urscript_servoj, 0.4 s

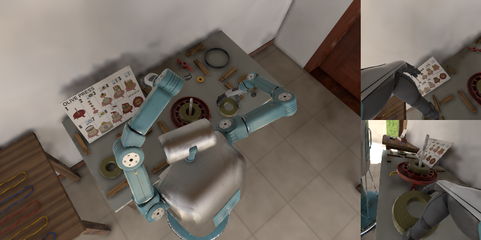R joints 76 120 -91 103 150 -66 -72, 265 -481 805, -24 35 -90, 80 60 3, 96, tips 15 -17 120, 22 110 122, 4 110 123. L joints 165 -6 -75 58 103 -111 69, 405 -63 1262, 0 0 -100, -100 0 0, 96, tips 15 12 123, 21 -106 124, 4 -106 125. Torso joints 148. Base. Camera -36 246 2107, 30 -31 -90, -70 -71 1
servoj([1.3308, 2.0890, -1.5846, 1.8001, 2.6147, -1.1542, -1.2567]) # right
rq_move(0) # right
set_thumb([0.015, -0.017, 0.120]) # right
set_index([0.022, 0.110, 0.122]) # right
set_middle([0.004, 0.110, 0.123]) # right
servoj([2.8835, -0.1015, -1.3144, 1.0163, 1.7935, -1.9424, 1.2085]) # left
rq_move(0) # left
set_thumb([0.015, 0.012, 0.123]) # left
set_index([0.021, -0.106, 0.124]) # left
set_middle([0.004, -0.106, 0.125]) # left
set_torso([0.148])
set_base([0.000, 0.000, 0.0000])

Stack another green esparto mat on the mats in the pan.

servoj([1.3124, 2.0870, -1.3733, 1.8393, 2.5914, -1.3154, -1.1442]) # right
set_thumb([0.015, -0.005, 0.123]) # right
set_index([0.021, 0.094, 0.126]) # right
set_middle([0.004, 0.101, 0.125]) # right
servoj([2.8832, -0.1005, -1.3143, 1.0177, 1.7937, -1.9423, 1.2091]) # left
